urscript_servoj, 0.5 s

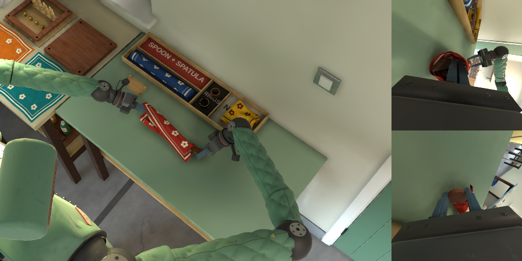R joints 70 36 -96 91 114 -70 -41, 686 -52 38, -48 42 -77, -86 -5 50, 39. L joints 49 65 -84 109 149 -14 165, 686 229 52, 40 -82 -40, -2 -44 90, 2. Torso joints 735. Base. Camera 16 -562 1809, 36 30 -88, 64 -77 0
servoj([1.2170, 0.6246, -1.6719, 1.5908, 1.9859, -1.2243, -0.7161]) # right
rq_move(164) # right
servoj([0.8612, 1.1311, -1.4709, 1.8949, 2.5923, -0.2432, 2.8829]) # left
rq_move(250) # left
set_torso([0.735])
set_base([0.000, 0.000, 0.0000])

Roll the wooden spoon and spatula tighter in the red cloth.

servoj([1.2368, 0.6686, -1.6988, 1.6934, 1.8410, -1.0778, -0.6995]) # right
rq_move(185) # right
servoj([0.8636, 1.1256, -1.4672, 1.8806, 2.5913, -0.2841, 2.8759]) # left
rq_move(254) # left
